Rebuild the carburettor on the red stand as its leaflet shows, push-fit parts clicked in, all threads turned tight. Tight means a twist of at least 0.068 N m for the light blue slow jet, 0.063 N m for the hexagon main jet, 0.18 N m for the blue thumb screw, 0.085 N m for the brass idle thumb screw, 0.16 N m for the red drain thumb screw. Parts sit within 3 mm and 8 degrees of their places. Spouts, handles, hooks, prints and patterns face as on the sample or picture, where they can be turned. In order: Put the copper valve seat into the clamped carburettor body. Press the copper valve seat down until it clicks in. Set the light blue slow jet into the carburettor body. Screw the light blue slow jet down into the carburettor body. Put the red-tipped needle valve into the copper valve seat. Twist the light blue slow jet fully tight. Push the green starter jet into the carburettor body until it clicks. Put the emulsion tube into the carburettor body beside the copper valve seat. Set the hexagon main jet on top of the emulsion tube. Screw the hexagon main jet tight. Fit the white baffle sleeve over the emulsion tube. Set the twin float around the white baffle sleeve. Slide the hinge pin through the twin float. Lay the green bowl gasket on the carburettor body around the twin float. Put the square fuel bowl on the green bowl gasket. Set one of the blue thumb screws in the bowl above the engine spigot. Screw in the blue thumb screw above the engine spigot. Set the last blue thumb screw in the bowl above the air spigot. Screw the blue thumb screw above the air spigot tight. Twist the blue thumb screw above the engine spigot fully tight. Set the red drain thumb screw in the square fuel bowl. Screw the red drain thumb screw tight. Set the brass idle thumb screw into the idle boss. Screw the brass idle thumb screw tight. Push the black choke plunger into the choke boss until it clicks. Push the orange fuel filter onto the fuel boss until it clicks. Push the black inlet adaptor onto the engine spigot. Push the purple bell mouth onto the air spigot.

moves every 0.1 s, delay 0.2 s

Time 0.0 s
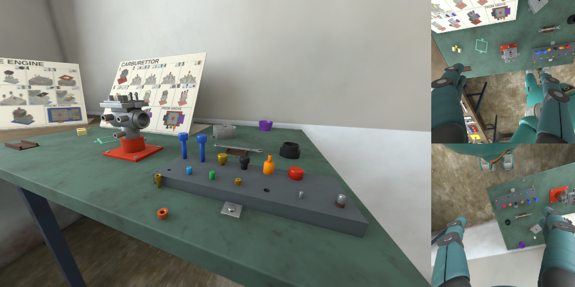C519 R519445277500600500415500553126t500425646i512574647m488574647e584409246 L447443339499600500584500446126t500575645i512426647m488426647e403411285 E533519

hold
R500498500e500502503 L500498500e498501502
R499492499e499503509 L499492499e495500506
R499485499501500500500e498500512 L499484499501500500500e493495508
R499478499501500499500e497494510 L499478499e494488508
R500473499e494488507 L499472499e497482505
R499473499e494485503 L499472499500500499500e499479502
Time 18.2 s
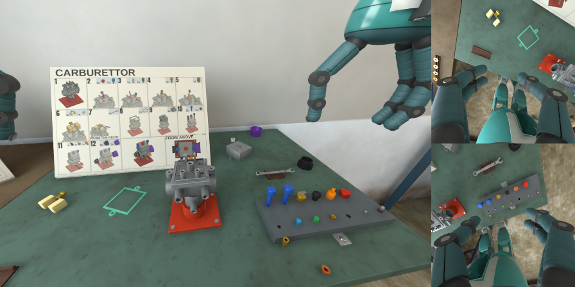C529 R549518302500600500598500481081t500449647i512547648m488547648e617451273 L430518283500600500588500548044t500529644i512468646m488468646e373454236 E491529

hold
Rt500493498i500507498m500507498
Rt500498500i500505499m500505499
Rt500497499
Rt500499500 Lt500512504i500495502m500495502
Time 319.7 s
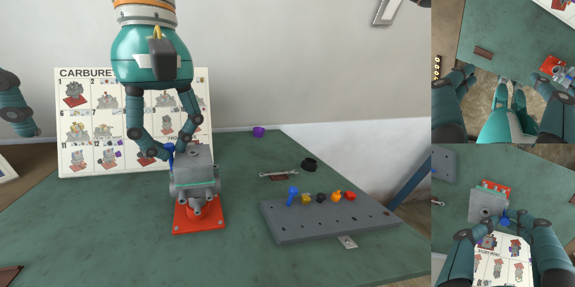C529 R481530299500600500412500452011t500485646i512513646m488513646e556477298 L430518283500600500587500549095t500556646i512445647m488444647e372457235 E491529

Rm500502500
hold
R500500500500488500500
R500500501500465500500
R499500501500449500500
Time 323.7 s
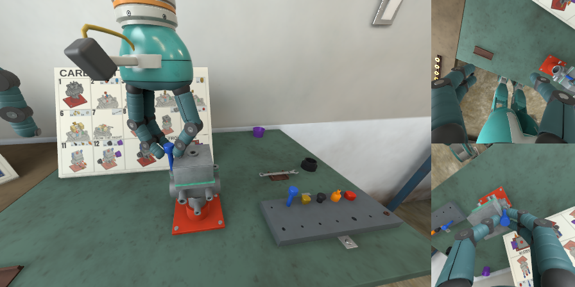C529 R481530298500600500404500529009t500487646i512513647m488513647e556471298 L430518283500600500587500549095t500556646i512445647m488444647e372457235 E491529

Rt500523487i500482491m500482491
Rt500531481i500476487m500475487
R500499500500504500500m500477488
R499499499500523500500i500478489m500477488
R499499499500544501500
R499499499500555501500
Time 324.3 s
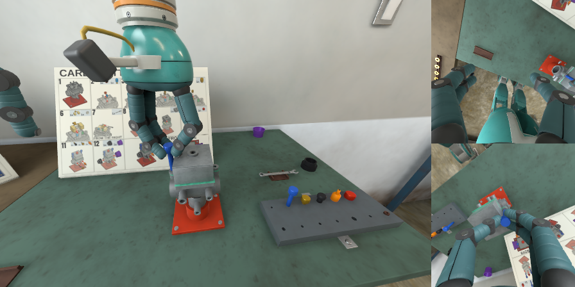C529 R481530298500600500406500535003t500490644i512510646m488511646e556471298 L430518283500600500587500549095t500556646i512445647m488444647e372457235 E491529

R498499499500557500500i500479489
R498499500500556500500
R499499500500557500500
R499499500500557500500
R499499501500556500500
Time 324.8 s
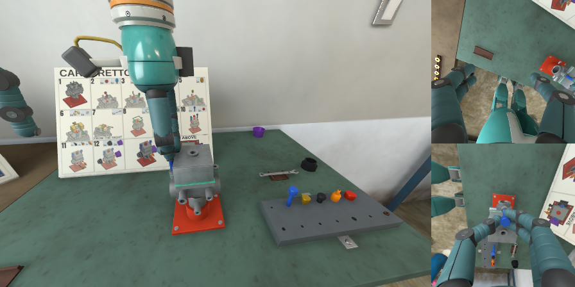C529 R480530298500600500480500598003t500490644i512510646m488511646e556471298 L430518283500600500587500549095t500556646i512445647m488444647e372457235 E491529

R499499501500556501500
R500499501500557501500
R500499501500557500500
R500499501500557500500
R501499501500557500500
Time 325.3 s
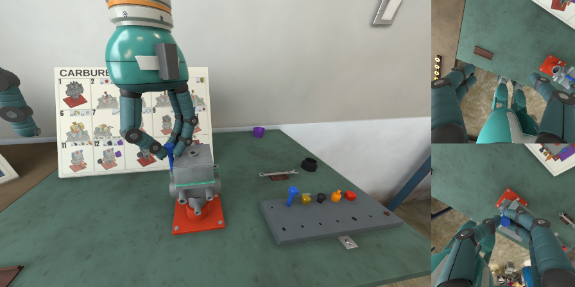C529 R479530298500600500575500566003t500490644i512510646m488511646e555472298 L430518283500600500587500549095t500556646i512445647m488444647e372457235 E491529

R501499501500557501500e501506500
R501499501500557501500
R502499500499556500500
R502499500499557500500
R502499500500557500500
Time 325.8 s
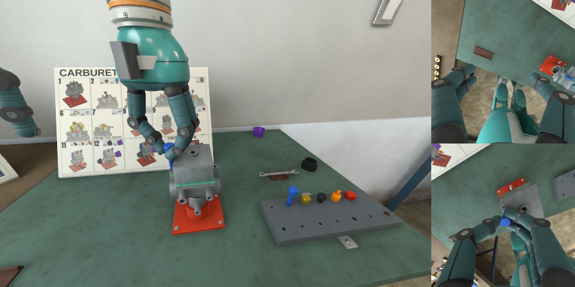C529 R479530299500600500594501467003t500490644i512510646m488511646e555474298 L430518283500600500587500549095t500556646i512445647m488444647e372457235 E491529

R502499499500557500500
R502499499500556500500
R502499499500556500500
R501499498500557501500
R501499498500556501500
